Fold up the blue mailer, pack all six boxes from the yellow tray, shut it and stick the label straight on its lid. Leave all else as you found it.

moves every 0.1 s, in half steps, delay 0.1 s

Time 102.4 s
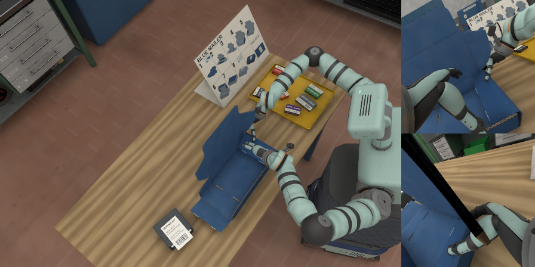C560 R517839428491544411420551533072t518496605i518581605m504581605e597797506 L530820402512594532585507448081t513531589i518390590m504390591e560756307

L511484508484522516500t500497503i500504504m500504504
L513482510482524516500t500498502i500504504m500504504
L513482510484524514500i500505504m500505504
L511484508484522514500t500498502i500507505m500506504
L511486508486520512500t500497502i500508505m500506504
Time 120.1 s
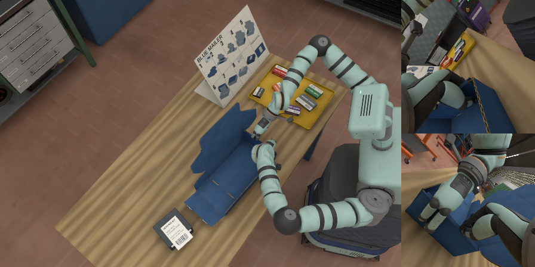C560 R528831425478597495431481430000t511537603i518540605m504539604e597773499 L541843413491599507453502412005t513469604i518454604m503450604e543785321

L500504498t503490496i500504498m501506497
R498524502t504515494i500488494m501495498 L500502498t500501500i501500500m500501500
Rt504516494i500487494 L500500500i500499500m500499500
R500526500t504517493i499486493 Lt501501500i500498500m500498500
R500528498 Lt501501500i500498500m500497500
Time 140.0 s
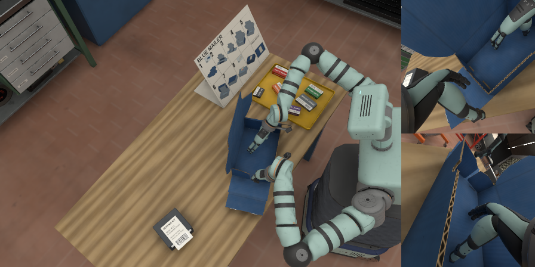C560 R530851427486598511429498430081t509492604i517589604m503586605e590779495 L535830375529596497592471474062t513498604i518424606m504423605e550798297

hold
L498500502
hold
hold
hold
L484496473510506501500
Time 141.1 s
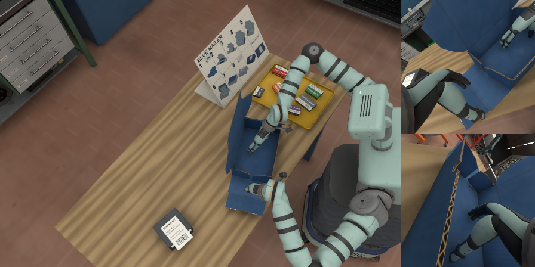C560 R530851427486598511429498430081t509492604i517589604m503586605e590779495 L526829360527596511589479460062t513498604i518424606m504423605e563804281

L456506441526510502500
L455514445524510501500
L457524451522508501500
L462534458522506501500
L470538467520506501500e511560506
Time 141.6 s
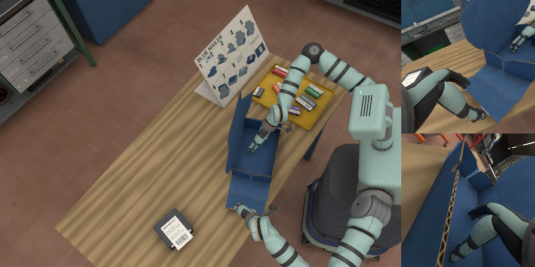C560 R530851427486598511429498430081t509492604i517589604m503586605e590779495 L515831345527591530585492448062t513498604i518424606m504423605e574812272

L481542477518506501500
L489546490514504498500
L496550499510504497500
L499546504510506499500
L501534508508506499500
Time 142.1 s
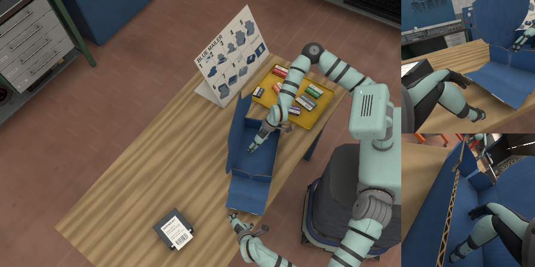C560 R530851427486598511429498430081t509491603i517589604m503586605e590779495 L509844338530584545582502443062t513498604i518424606m504423605e577827274

L506520527504506499500
L511504548504508501500
L513486550503510505500
L510474542503508510500
L511468538506510515500i500499500
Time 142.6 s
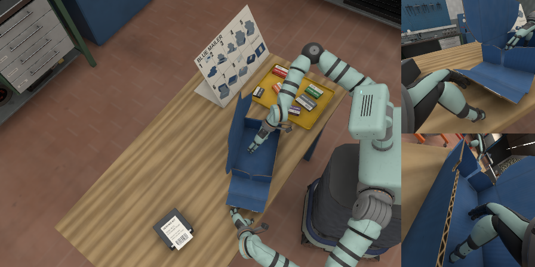C560 R530851427486598511429498430081t509491603i517589604m503585605e590779495 L510848346532582548577506437062t513498604i518424606m504423605e576832277

L511468538510512518500
L510478542509514520500i500499499
L511490548509514522500
L512498556511516524500
L512502556511518524500e492546539
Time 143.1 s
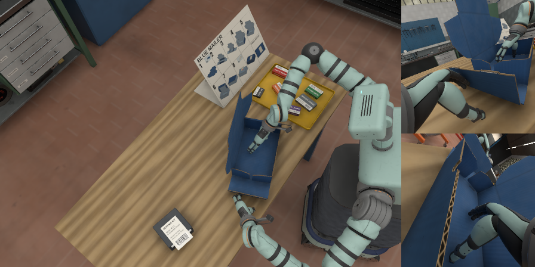C560 R530851427486598511429498430081t509491603i517589604m503585605e590779495 L513842356525583550569522431061t513498604i517424605m504423605e575836281

L508504540506512515500i502496500
Li502495500
Li502496500
L502500502
L502500502500500500500
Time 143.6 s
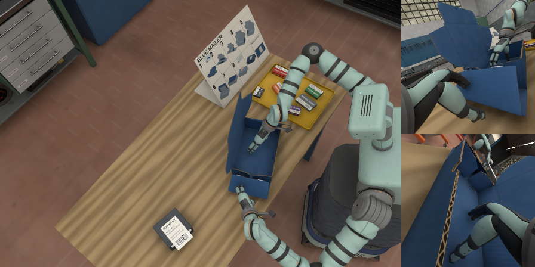C560 R530851427486598511429498430081t509491603i517589604m503585605e590779495 L514842365518583553558535427062t513498604i517424605m503423605e574843286

L506504503507496509500i501498501
L510510501514490516500
L512510502517488521500i501500501
L512508504517486521500
L509506505516480514500i500502500
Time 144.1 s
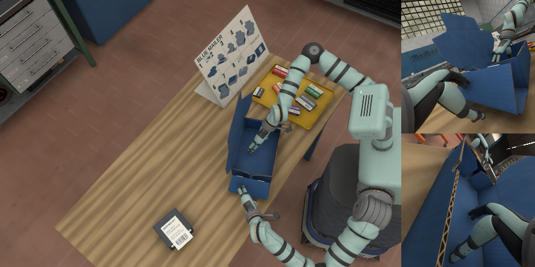C560 R530851427486598511429498430081t509491603i517589604m503585605e590779495 L516843365505579562558548434063t513498604i518420606m503423605e581850286

L505506507513474508500i500503500
L503504508510468501500e540538520
L503500510508466497500e531534523
L502484514505468495500e513522520
L503468519501474492500i500501499e491510519
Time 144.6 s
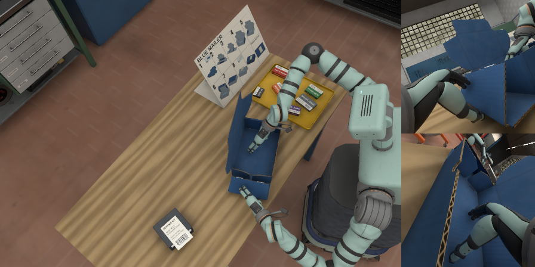C560 R530851427486598511429498430081t509491603i517589604m503585605e590779495 L516844366483570569568559457063t511499604i518423606m503423605e593861291

L504460525501492492500i499502499
L506460531501508494500t504498501
L503474523499508496500
Lt505498501
Li500501501
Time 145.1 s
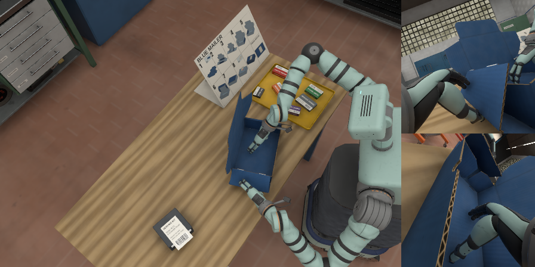C560 R530851427486598511429498430081t509491603i517589604m503585605e590779495 L517836372482571568574555462063t511499604i518424605m503423605e587859292

Lt505497500
hold
hold
hold
L502494512504510501500i500501500
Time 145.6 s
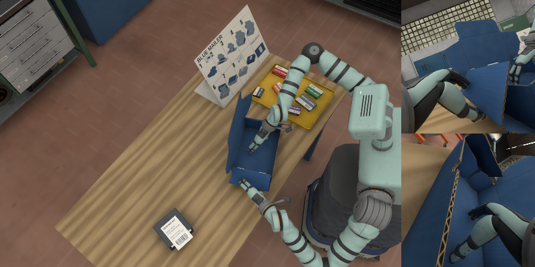C560 R530851427486598511429498430081t509491603i517589604m503585605e590779495 L517835372483571568574555462062t513498604i518423605m503423605e586859292

L505490523506520503500
L508488525503524505500t502499500
L508490527503526505500
L508492529503528505500t501500500
L510496530501530504500e475496519
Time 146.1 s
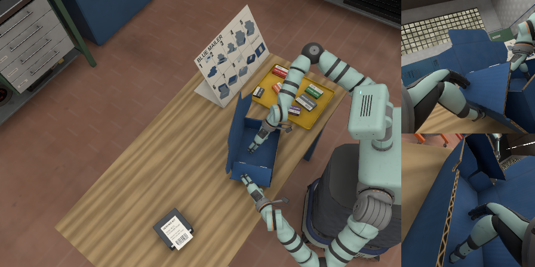C560 R530851427486598511429498430081t509491603i517589604m503585605e590779495 L519833376491568572566558453061t514497604i518424605m503423605e583857293

L510498528501532506500i500499500m500501500
L510498526501532510500t499501500
L511498524500532512500
L513498522500532514500t499501500
L511498520500530516500t499500500m500502500
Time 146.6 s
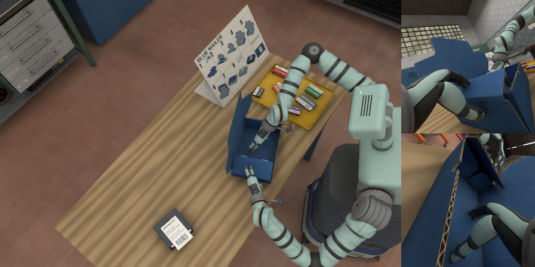C560 R530851427486598511429498430081t509491603i517589604m503585605e590779495 L523833383509567573542564436062t514498604i518423605m503423605e576855298

L512498518499530518500t499500500
L512500514501526522500
L513502510502522527500
L513502510500518526500m501501500
L511502510497512524500
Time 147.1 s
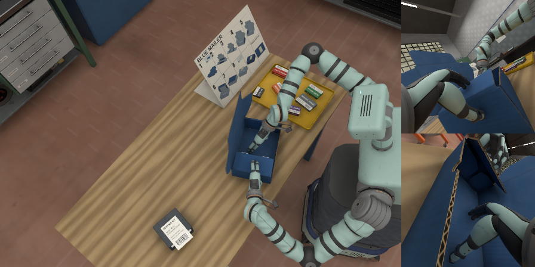C560 R530851427486598511429498430081t509491603i517589604m503586605e590779495 L526833387514570570510570429062t512498604i518423605m503424605e571854303

L509506509484506516500t501499501
L504508513472500510500
L504508515468498510500
L502508512471496508500
L501506508481496503500t501494500i500504500m499502500
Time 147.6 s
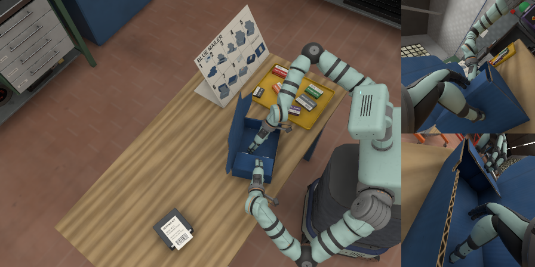C560 R530851427486598511429498430081t509491603i517589604m503585605e590779495 L528834389507581559496559419063t512499605i518423605m504424605e566849302

Lt501493500m499503500
Li500504500
Lt501494500i500503500m500504500
Lm500503500
hold
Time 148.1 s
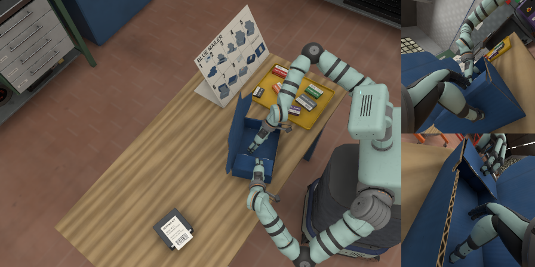C560 R530851427486598511429498430081t509491603i517589604m503586605e590779495 L528836389504587549496549413059t512498605i518426605m503425605e564846301

hold
L501504506487498504500t501493501e489490506
L501510508473498508500
L501512506466498509500
L501514504466496509500t501495500
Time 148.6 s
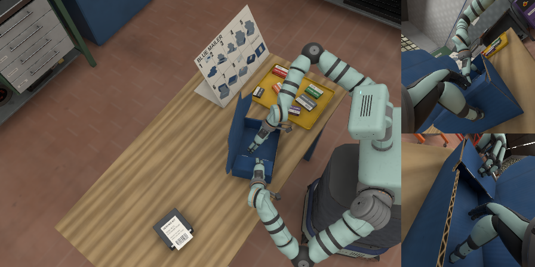C560 R530851427486598511429498430081t509491603i517589604m503586605e590779495 L528837389501592540496540408056t512496605i518428605m503427605e562843301

L500514502469496508500t501495500i500503500m500503500
L500512500469496508500t500496500m500504500
L500512498469496508500t500496500i500504500m500505500
L501510496473496508500t500495499i500504500
L501506496485498506500m500504500
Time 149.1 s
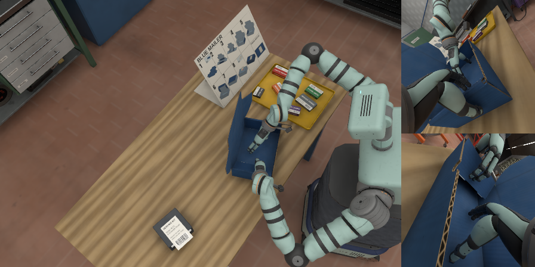C560 R530851427486598511429498430081t509491603i517589604m503586605e590779495 L528841388493599513497513401048t513491605i518431605m503429605e555831302

L499502494494500501500t500496500i500503500
L499502492t500496500i500505500m500506500
L499502490t500496500m500507500
L499502490t500496499i500506499m500507499
L501502492t500496499i500506499m500507499
